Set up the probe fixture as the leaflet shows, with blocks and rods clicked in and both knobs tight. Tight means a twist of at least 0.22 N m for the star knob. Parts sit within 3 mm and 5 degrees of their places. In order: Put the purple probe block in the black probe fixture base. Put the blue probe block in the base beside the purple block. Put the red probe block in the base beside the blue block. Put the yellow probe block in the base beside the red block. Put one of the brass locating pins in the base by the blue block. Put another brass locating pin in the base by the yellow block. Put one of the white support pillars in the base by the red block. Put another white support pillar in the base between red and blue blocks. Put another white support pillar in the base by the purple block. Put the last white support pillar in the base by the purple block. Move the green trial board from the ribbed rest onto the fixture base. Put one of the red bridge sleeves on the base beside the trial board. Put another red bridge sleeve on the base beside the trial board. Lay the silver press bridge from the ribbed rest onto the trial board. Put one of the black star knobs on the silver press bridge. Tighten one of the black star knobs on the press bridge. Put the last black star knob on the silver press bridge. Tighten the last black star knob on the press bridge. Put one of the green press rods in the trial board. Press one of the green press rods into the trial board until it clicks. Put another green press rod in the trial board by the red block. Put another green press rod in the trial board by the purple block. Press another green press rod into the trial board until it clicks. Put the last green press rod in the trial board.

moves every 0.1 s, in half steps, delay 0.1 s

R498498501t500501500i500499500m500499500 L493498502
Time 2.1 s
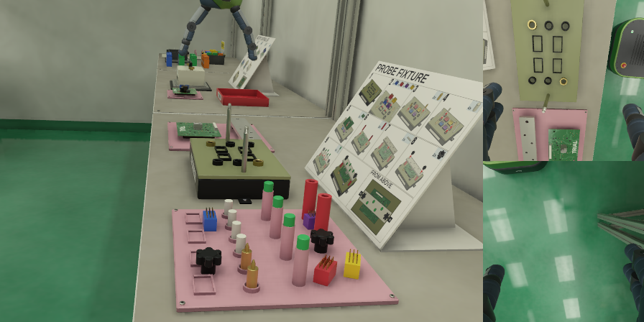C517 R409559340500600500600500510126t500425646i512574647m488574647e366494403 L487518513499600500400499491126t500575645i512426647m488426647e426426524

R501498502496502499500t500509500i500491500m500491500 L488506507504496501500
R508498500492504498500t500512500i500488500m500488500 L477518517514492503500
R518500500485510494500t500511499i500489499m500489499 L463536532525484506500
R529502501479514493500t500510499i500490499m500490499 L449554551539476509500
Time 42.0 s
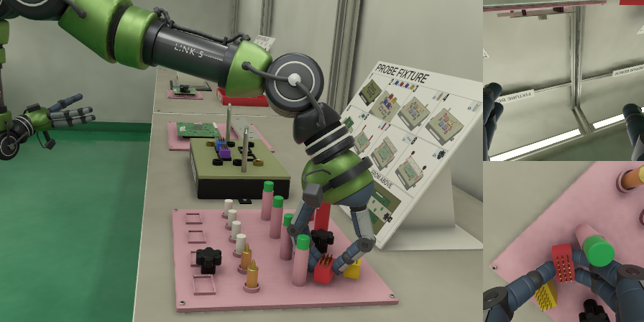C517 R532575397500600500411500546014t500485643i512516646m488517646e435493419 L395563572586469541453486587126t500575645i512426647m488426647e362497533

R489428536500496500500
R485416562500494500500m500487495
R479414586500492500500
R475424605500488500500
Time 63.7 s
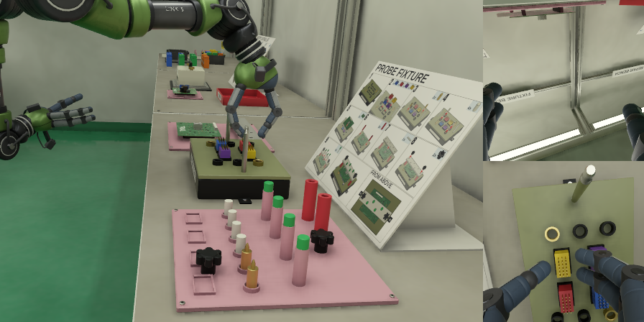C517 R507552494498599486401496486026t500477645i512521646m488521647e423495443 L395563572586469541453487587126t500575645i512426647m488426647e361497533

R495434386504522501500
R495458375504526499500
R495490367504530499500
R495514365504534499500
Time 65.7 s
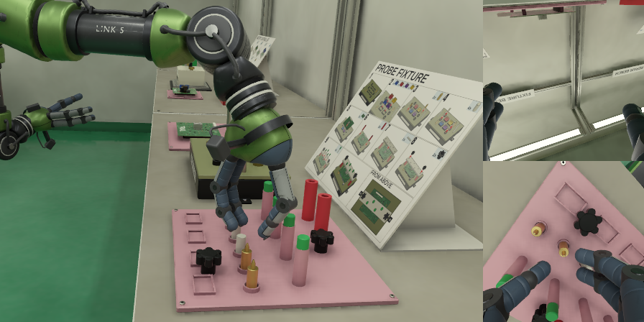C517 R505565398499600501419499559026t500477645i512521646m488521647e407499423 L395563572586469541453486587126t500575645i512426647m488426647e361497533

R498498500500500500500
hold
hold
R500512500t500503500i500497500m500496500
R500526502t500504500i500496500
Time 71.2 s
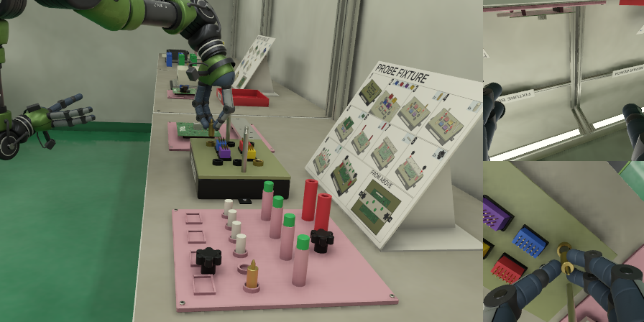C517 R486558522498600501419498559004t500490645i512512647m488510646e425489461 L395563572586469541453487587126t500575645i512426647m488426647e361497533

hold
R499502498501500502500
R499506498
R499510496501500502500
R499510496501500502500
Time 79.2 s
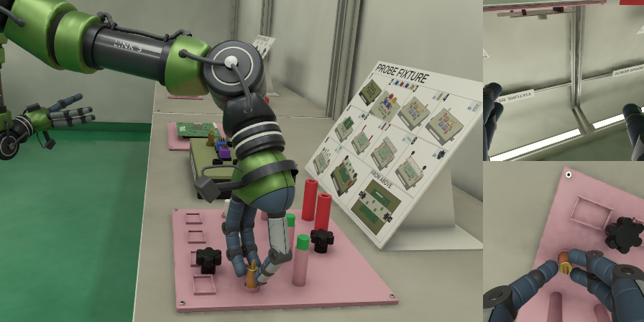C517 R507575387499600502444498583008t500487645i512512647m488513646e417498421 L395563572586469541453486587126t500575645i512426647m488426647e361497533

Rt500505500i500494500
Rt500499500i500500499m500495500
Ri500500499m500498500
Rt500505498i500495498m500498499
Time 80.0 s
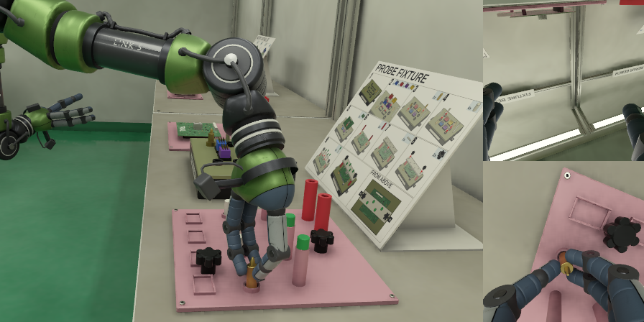C517 R507573387499600502444498583004t500489645i512511647m488510646e416498421 L395563572586469541453486587126t500575645i512426647m488426647e361497533

R501460564
R504458594500504502500
R505456614500504502500
R505456627500506500500
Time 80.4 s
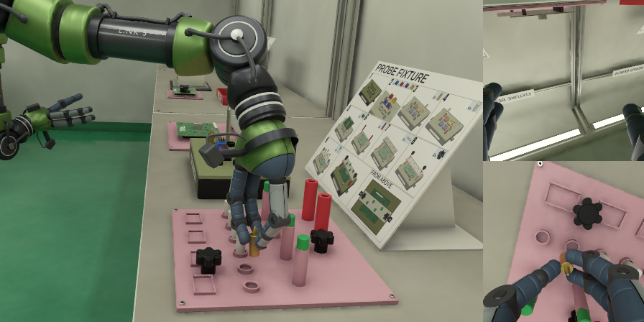C517 R508566401499600501446498584004t500489645i512511647m488510646e414498423 L395563572586469541453486587126t500575645i512426647m488426647e361497533

R506456631500506500500
R506456631500508500500
R506454631502508500500
R505456633502508500500
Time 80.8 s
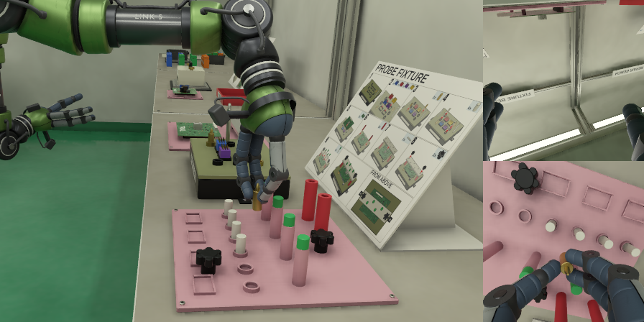C517 R509558426499600501450499586004t500489645i512511647m488510646e415498426 L395563572586469541453486587126t500575645i512426647m488426647e361497533

R507456633502508500500
R507456633502508500500
R506456631501508502500
R506456631501508502500
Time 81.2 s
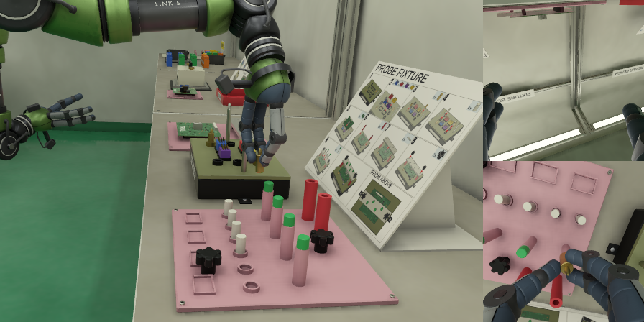C517 R510550449499600501454499589004t500489645i512511647m488510646e421497432 L395563572586469541453486587126t500575645i512426647m488426647e361497533

R506456631502508500500
R506458631502506500500
R505466627500506500500
R504490612
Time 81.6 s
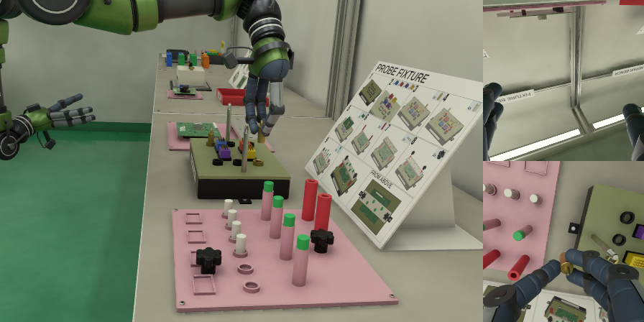C517 R511545468499600501457499590004t500489645i512511647m488510646e429494441 L395563572586469541453487587126t500575645i512426647m488426647e361497533

R503520597502504500500
R503554581502504500500
R502574568
R500570553
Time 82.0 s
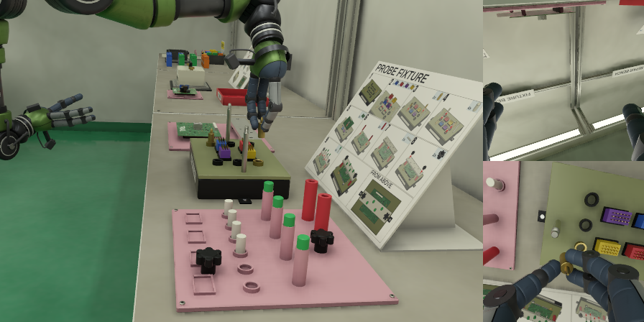C517 R512552484499600501459499591004t500489645i512511647m488510646e435489449 L395563572586469541453487587126t500575645i512426647m488426647e361497533

R499554537
R497532520
R498514508
hold
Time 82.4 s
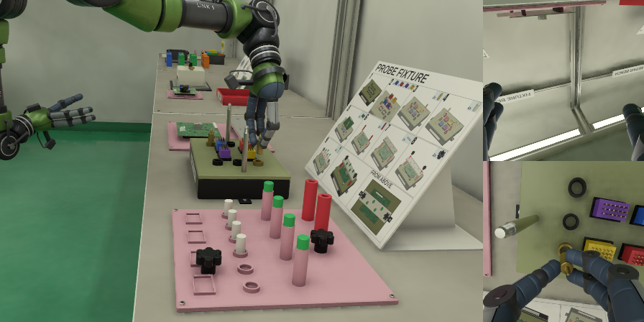C517 R512559489499600501459499591004t500489645i512511647m488510646e438487453 L395563572586469541453487587126t500575645i512426647m488426647e361497533

hold
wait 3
R499498496
hold
hold
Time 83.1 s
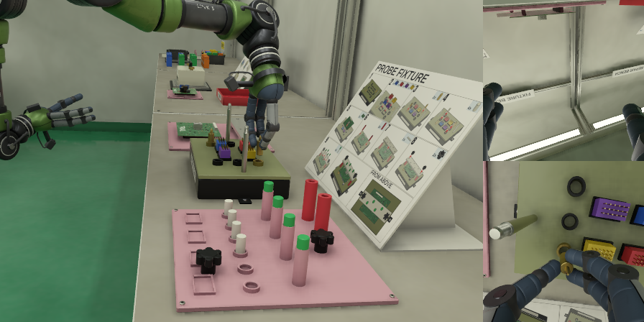C517 R512559489499600501459498591004t500489645i512511647m488510646e438487452 L395563572586469541453487587126t500575645i512426647m488426647e361497533

hold
hold
R499502498
R499506498503502503500
R497508497505502505500
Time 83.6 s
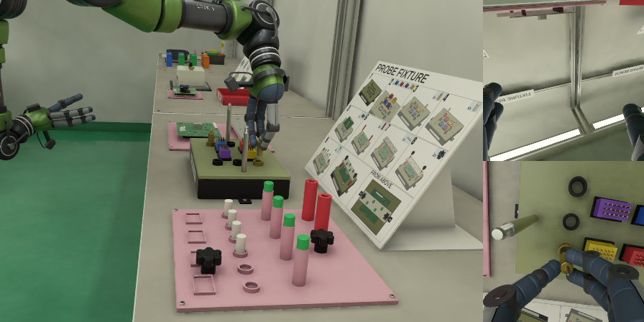C517 R512560489499600502459498591004t500489645i512511647m488510646e438487452 L395563572586469541453487587126t500575645i512426647m488426647e361497533

R497510497507500506500
R497512497505500505500
R499512498
R499512498
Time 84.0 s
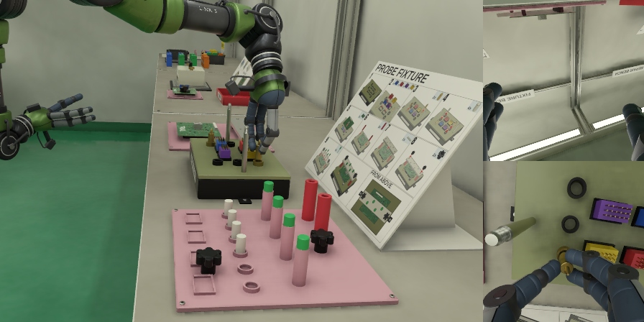C517 R512562488495600505460494591004t500489645i512511647m488510646e439487452 L395563572586469541453487587126t500575645i512426647m488426647e361497533

R499512498
R498512500
R498512500
R498510500
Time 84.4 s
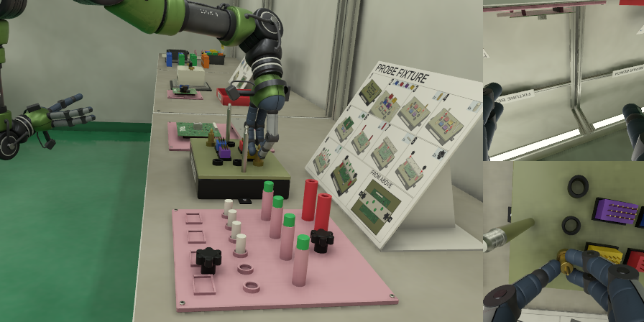C517 R512564488495600505460494591004t500489645i512511647m488510646e440486453 L395563572586469541453487587126t500575645i512426647m488426647e361497533

hold
R499502498
hold
hold
Rt500502499i500497499m500499500
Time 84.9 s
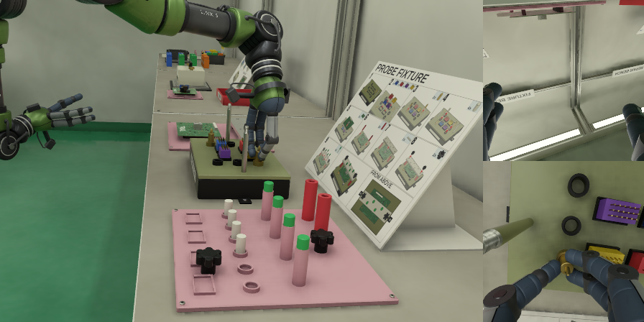C517 R512565488495600505460494591003t500489645i512510647m488510646e440486453 L395563572586469541453487587126t500575645i512426647m488426647e361497533

Rt500499500i500499500m500499500
Rt500498500i500502500m500502500
Rt500497500i500503500m500503500
Rt500496500i500504500m500505500
Rt500495500i500506500m500506500
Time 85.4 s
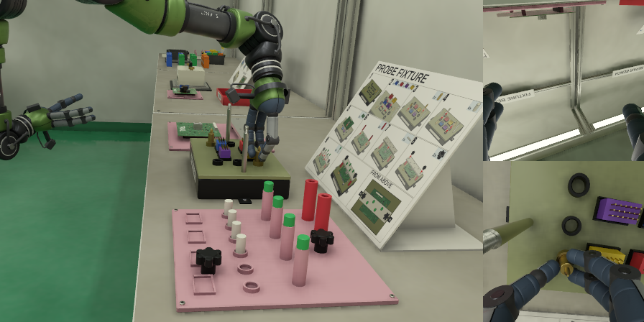C517 R512565488495600505460494591009t500486645i512513647m488512646e440486453 L395563572586469541453487587126t500575645i512426647m488426647e361497533

Ri500504499
hold
hold
hold
R499490498
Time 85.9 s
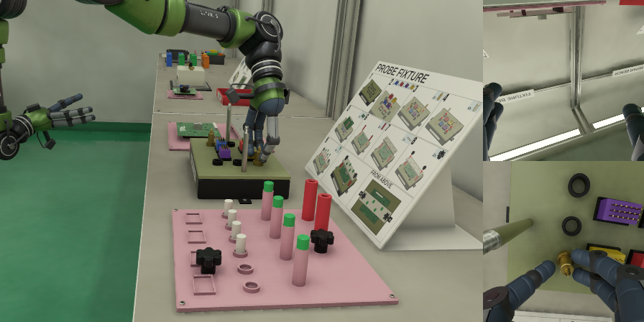C517 R512565488495600505460494591017t500482645i512517646m488517646e440486453 L395563572586469541453487587126t500575645i512426647m488426647e361497533

R499474498
R497456495
R496444493500498500500
R493434480500494500500
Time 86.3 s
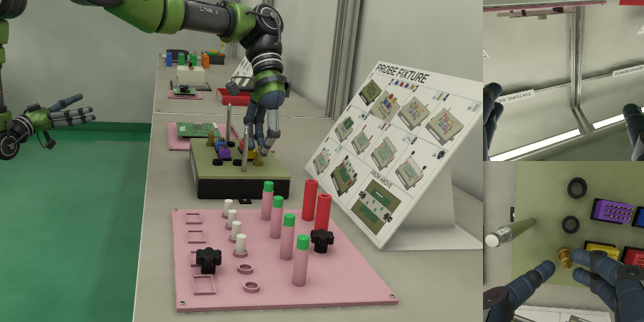C517 R512559488495600505460494591017t500482645i512517646m488517646e438487451 L395563572586469541453487587126t500575645i512426647m488426647e361497533

R487426462500490500500
R481424442500482500500
R476428428500476498500
R473446417499470498500
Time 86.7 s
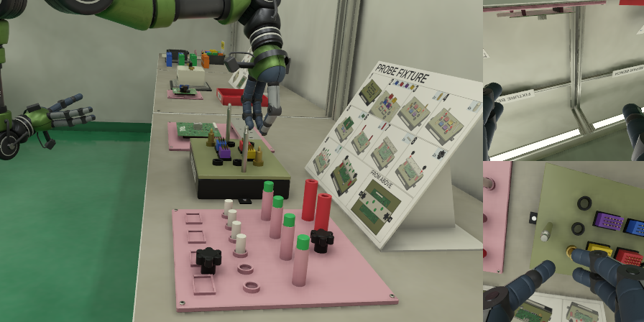C517 R509545478496600505450494586017t500482645i512517646m488517646e432492445 L395563572586469541453487587126t500575645i512426647m488426647e361497533

R472472413499464498500
R470506409497460497500
R470540409497458495500
R470564411499458496500
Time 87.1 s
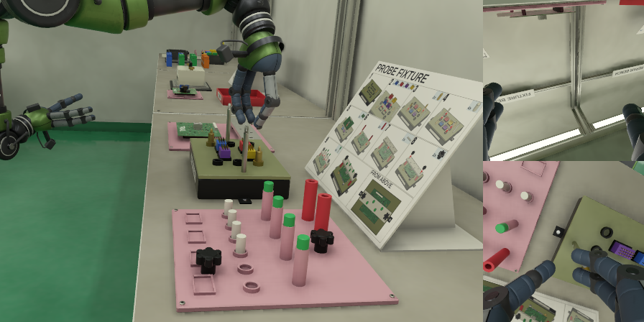C517 R505546465496600503433496574017t500482645i512517646m488517646e420497435 L395563572586469541453486587126t500575645i512426647m488426647e361497533

R470580411499460496500
R471584415499464496500
R472582419499468496500
R477570433501476496500
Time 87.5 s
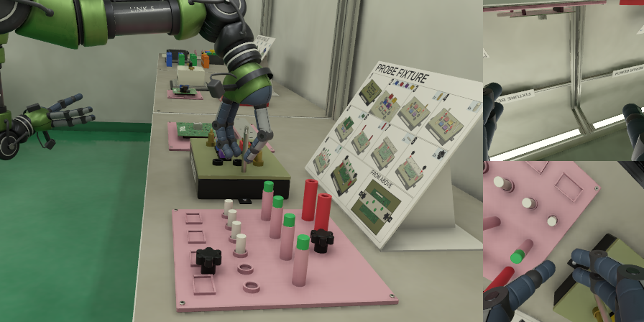C517 R500560450498600502418497558017t500482645i512517646m488517646e408499427 L395563572586469541453486587126t500575645i512426647m488426647e361497533

R482554446500484498500
R488534466500490498500
R492518482
R498506493
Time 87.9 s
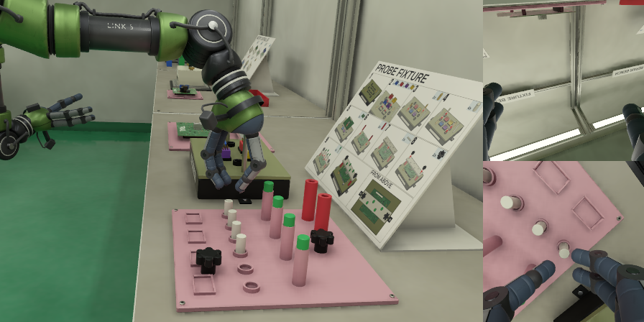C517 R498567443498600502414498551017t500482645i512517646m488517646e403499425 L395563572586469541453486587126t500575645i512426647m488426647e361497533

hold
hold
R500508502498500500500
R500520502
R500530502498502500500
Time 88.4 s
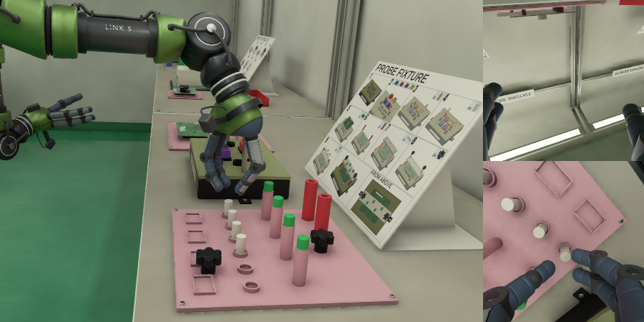C517 R498568443499600501414498551017t500482645i512517646m488517646e403499425 L395563572586469541453486587126t500575645i512426647m488426647e361497533

R500534500
R500530500
R500524500
R498514500
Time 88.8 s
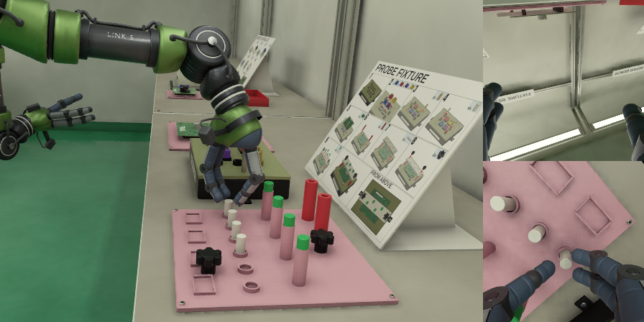C517 R498574443499600501414498552017t500482645i512517646m488517646e404499426 L395563572586469541453486587126t500575645i512426647m488426647e361497533

hold
R498502500
hold
hold
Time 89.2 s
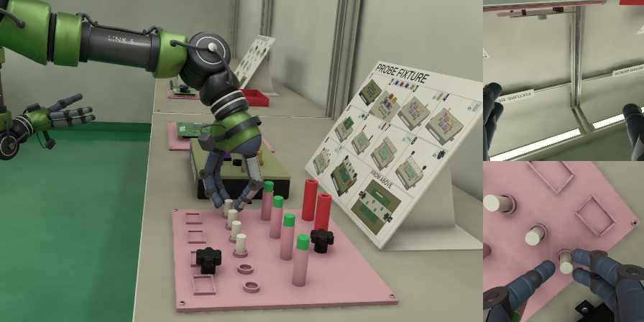C517 R498575443499600501414499552017t500482645i512517646m488517646e404499426 L395563572586469541453486587126t500575645i512426647m488426647e361497533

hold
Rt500505500i500495500m500496500
hold
Rt500505500i500495500
Rt500505500i500495500m500496500
Rt500505500i500495500m500496500
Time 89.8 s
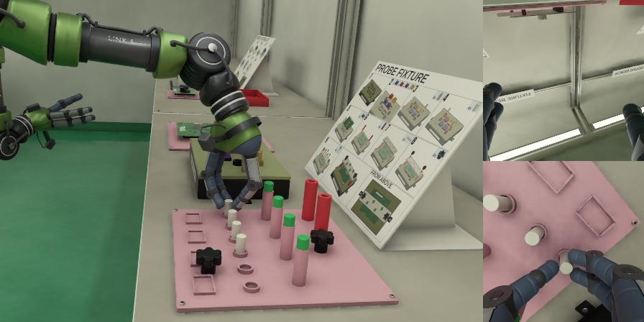C517 R498575443499600501414499552008t500487646i512512647m488513646e404499426 L395563572586469541453486587126t500575645i512426647m488426647e361497533

Rt500501500i500498500m500496500
Ri500500499m500495500
Rt500504498i500496498m500499499
R498492500t500506498
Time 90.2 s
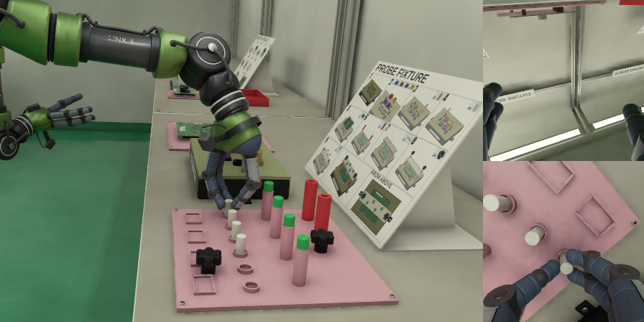C517 R498575444499600501414499552005t500488646i512511647m488510647e404499426 L395563572586469541453486587126t500575645i512426647m488426647e361497533

R500476502
R501456515m500499499
R504436536500498500500t500503499m500498499
R507422557
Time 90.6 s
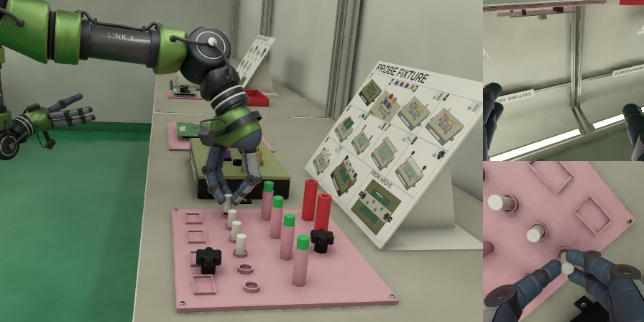C517 R498570445499600501415499552004t500490645i512511647m488511646e404499426 L395563572586469541453486587126t500575645i512426647m488426647e361497533

R509408574
R509402582500498500500
R510398587
R510400589500496500500
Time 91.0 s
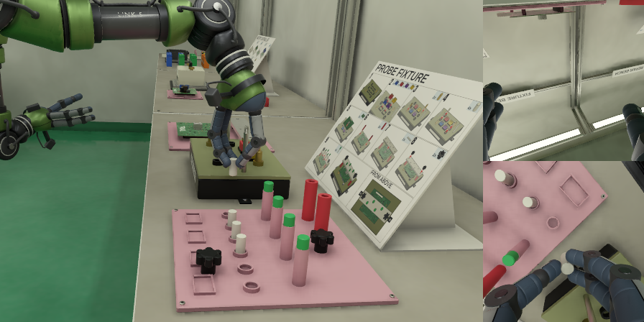C517 R500555457499600500414499551004t500490646i512511647m488511646e409499428 L395563572586469541453486587126t500575645i512426647m488426647e361497533

R509404591
R509424593501496502500
R510454595501496502500
R510488603
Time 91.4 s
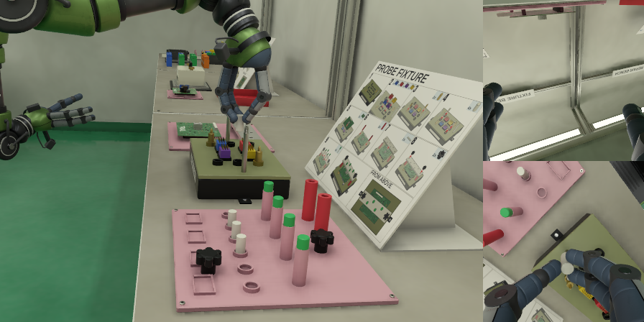C517 R502540473499600500413499549004t500490646i512511647m488511646e417497435 L395563572586469541453487587126t500575645i512426647m488426647e361497533

R512518612500496500500
R514536621500494500500
R513544625
R513546626502494500500
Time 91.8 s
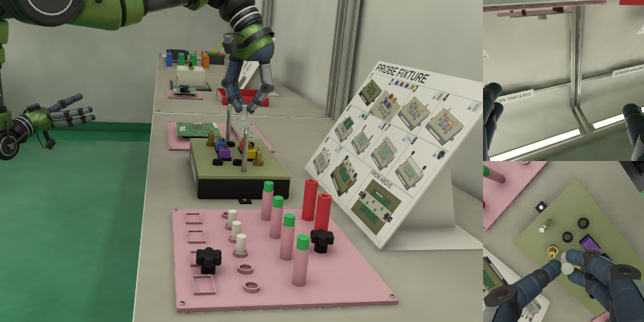C517 R504543492499600500412499547004t500490646i512511647m488511646e425494446 L395563572586469541453487587126t500575645i512426647m488426647e361497533

R513546625
R512548620502496499500
R512550612
R509548593502498499500
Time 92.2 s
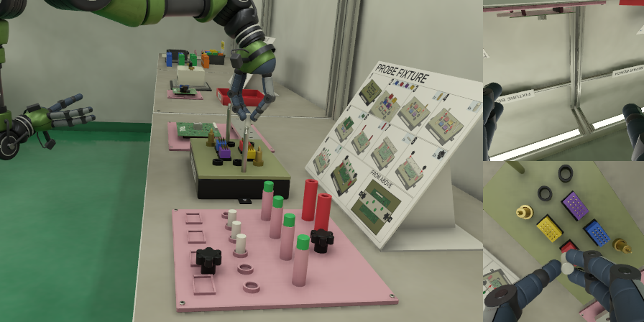C517 R507551514498600500410499545004t500490646i512511647m488511646e434486461 L395563572586469541453487587126t500575645i512426647m488426647e361497533

R506542569502498500500
R502530542
hold
R499504504
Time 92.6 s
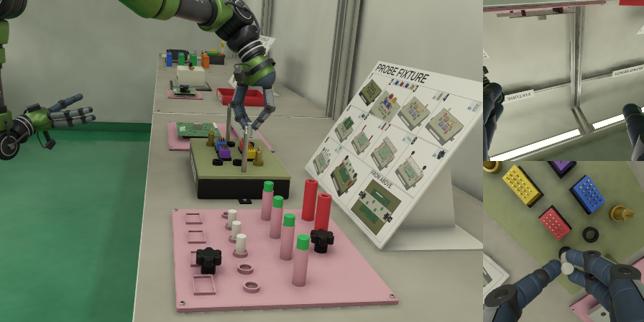C517 R508558526498600500410498544004t500490646i512511647m488511646e439478470 L395563572586469541453487587126t500575645i512426647m488426647e361497533

hold
hold
hold
hold
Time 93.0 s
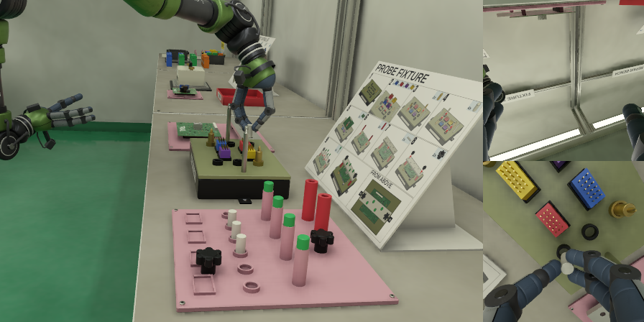C517 R508559526498600501410498544004t500490646i512511647m488511646e439478470 L395563572586469541453487587126t500575645i512426647m488426647e361497533

R500502498
R500508498
R502510499500500502500
R503512497
R500512498498500501500
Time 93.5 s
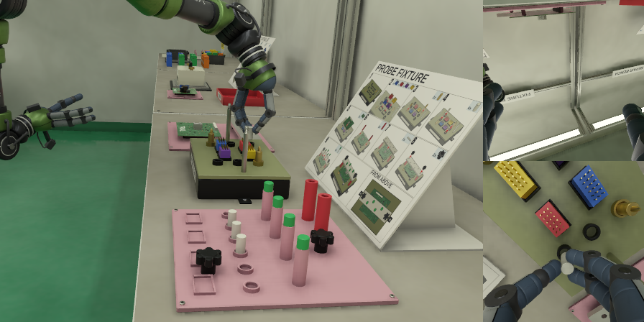C517 R508561526497600500410498543004t500490646i512511647m488511646e441477471 L395563572586469541453487587126t500575645i512426647m488426647e361497533

R499512498
R499512498
R499512498
R499512498
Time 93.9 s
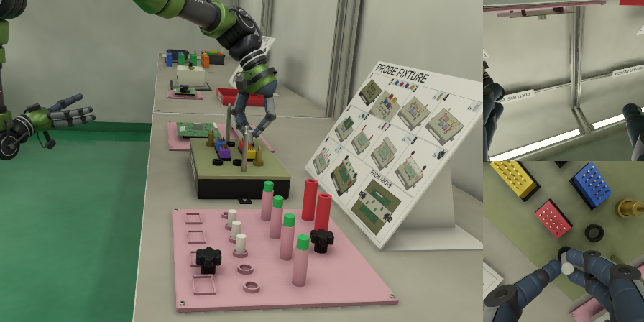C517 R508563526497600499410498544004t500490646i512511647m488511646e442475473 L395563572586469541453487587126t500575645i512426647m488426647e361497533

R499510498
R499506498
hold
hold
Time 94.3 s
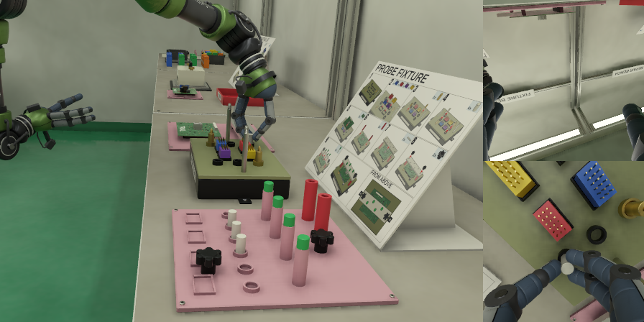C517 R508564526497600499410498544004t500490646i512511647m488511646e443474474 L395563572586469541453487587126t500575645i512426647m488426647e361497533

hold
Rt500502500i500498500m500499500
Rt500501500i500499500m500500501
Rt500498500i500502500m500502500
Rt500497500i500503500m500503500
Rt500496500i500504500m500504500
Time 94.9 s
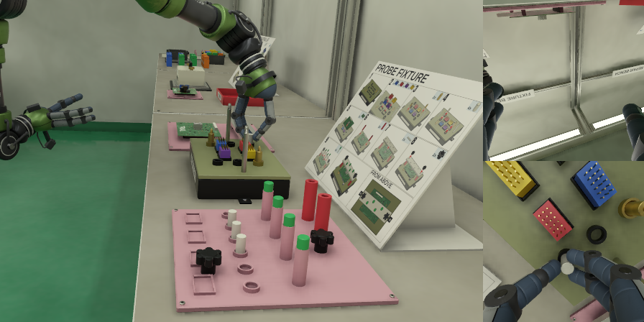C517 R508565526497600499410498544007t500488646i512513647m488513646e443474474 L395563572586469541453487587126t500575645i512426647m488426647e361497533

R499500498t500494500i500505500m500505500
Ri500503500m500503500
Rm500501500
hold
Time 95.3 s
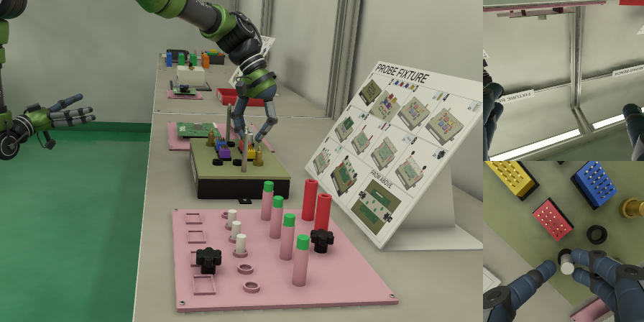C517 R508565526497600499410498544017t500482646i512517647m488516646e443474474 L395563572586469541453487587126t500575645i512426647m488426647e361497533

hold
R499488498
R499472498
R497460487
R496458466
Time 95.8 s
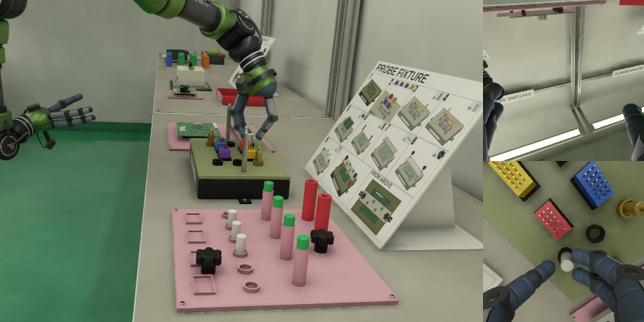C517 R509561526497600499410498544017t500482646i512517647m488516646e441476472 L395563572586469541453487587126t500575645i512426647m488426647e361497533

R491460434
R488458403502502500500
R487456382
R486454369500504500500
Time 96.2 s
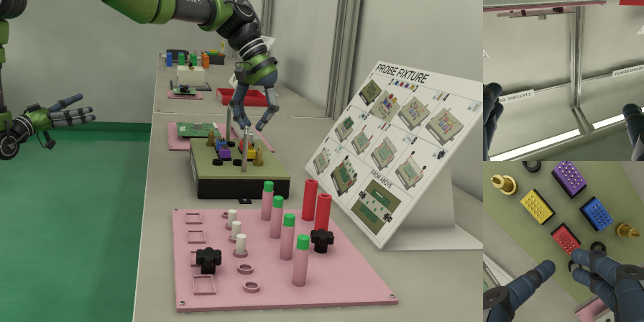C517 R507553509497600500410497544017t500482646i512517647m488516646e434487458 L395563572586469541453487587126t500575645i512426647m488426647e361497533

R485454367500504500500
R485454365500504500500
R483456364500504500500
R484460362500504500500
